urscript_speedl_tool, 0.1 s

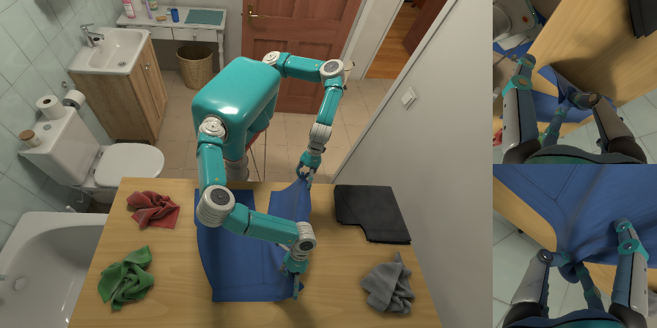R 204 924 154, -2 93 -36, 100 1 -4, 0, tips 0 -11 120, 75 0 121, 0 2 123, -75 0 122. L 289 860 534, -8 95 -31, 100 7 -3, 0, tips 0 -1 120, 75 0 122, 0 -14 121, -75 0 122. Base. Camera 1881, 4 82 57, 100 -4 0

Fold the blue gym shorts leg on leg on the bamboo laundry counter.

speedl(in_tool([-0.010, -0.045, -0.026, 0.01, -0.25, 0.00]), a=5) # right
rq_move(255) # right
set_thumb([0.000, 0.000, 0.000]) # right
set_index([0.000, 0.000, 0.000]) # right
set_middle([0.000, 0.000, 0.000]) # right
set_ring([0.000, 0.000, 0.000]) # right
speedl(in_tool([-0.008, -0.037, -0.024, 0.15, -0.24, 0.01]), a=5) # left
rq_move(255) # left
set_thumb([0.000, 0.000, 0.000]) # left
set_index([0.000, 0.000, 0.000]) # left
set_middle([0.000, 0.000, 0.000]) # left
set_ring([0.000, 0.000, 0.000]) # left
set_base([0.000, 0.000, 0.00])
